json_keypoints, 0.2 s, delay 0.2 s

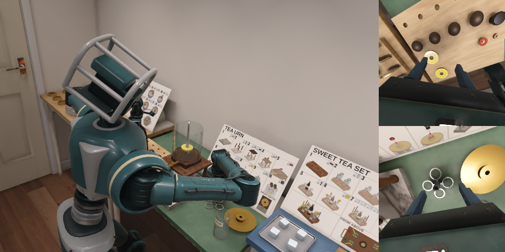R 483 -66 77, 14 4 -99, 21 -98 -1, 80. L 309 475 131, -1 0 -100, -42 -91 0, 68. Base. Camera -192 -808 907, 49 74 -45, 85 -52 7
{"right": {"points": [466.4, -70.8, 195.9, 472.3, -17.7, 77.4, 493.3, -115.0, 76.7]}, "left": {"points": [309.5, 475.7, 250.6, 290.2, 435.4, 130.8, 327.6, 515.4, 130.5]}, "base": [0.0, 0.0, 0.000]}

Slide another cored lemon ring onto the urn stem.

{"right": {"points": [466.2, -70.8, 195.5, 472.1, -17.7, 77.1, 493.2, -115.0, 76.4]}, "left": {"points": [294.7, 516.7, 185.0, 280.9, 474.9, 64.9, 309.1, 558.6, 65.0]}}
